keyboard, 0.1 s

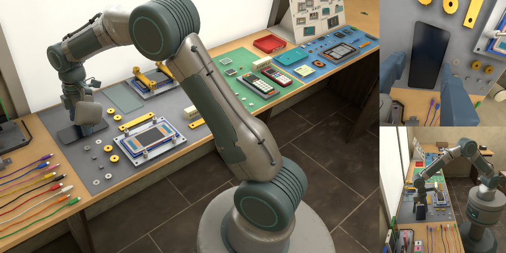R -272 729 741, 10 99 -13, 61 -16 -78, 74. Base. Camera 760, 4 68 73, 100 -6 0

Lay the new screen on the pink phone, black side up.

> f1
